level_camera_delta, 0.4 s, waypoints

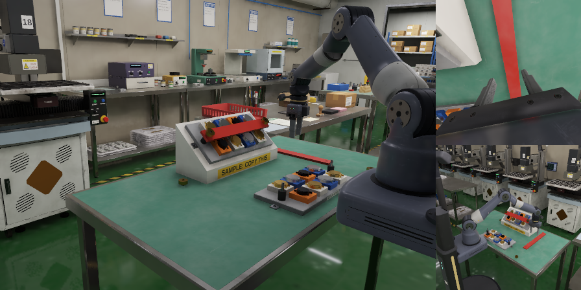R 322 308 1325, 0 100 -1, 56 1 83, 58. Base. Camera 404, 1 27 96, 100 -3 0

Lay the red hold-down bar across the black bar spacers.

R496552514501515500500 B500500500
